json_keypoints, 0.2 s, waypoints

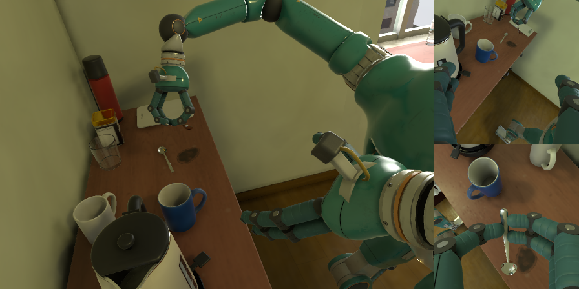R 545 -316 195, 25 43 -87, 82 -57 -5, 2, tips 0 -12 130, 12 8 130, -12 7 131. L 402 71 311, 28 -83 -48, -82 -47 34, 126, tips 0 75 145, 12 -74 147, -12 -74 147. Camera 530 325 583, -12 -80 -59, -97 23 -11
{"right": {"points": [514.7, -367.7, 298.9, 535.5, -309.7, 195.3, 553.7, -322.3, 194.3], "thumb": [0.0, -11.5, 129.5], "index": [11.5, 8.2, 130.1], "middle": [-11.5, 7.4, 131.0]}, "left": {"points": [368.3, 171.0, 368.0, 342.1, 36.8, 336.0, 461.2, 105.0, 285.9], "thumb": [0.0, 75.2, 145.4], "index": [11.5, -74.1, 146.5], "middle": [-11.5, -74.1, 146.5]}}

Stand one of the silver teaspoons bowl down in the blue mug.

{"right": {"points": [521.5, -324.7, 305.2, 550.8, -255.1, 211.4, 567.9, -266.3, 210.6], "thumb": [0.0, -8.6, 127.6], "index": [11.5, 6.8, 129.5], "middle": [-11.5, 4.7, 129.6]}}
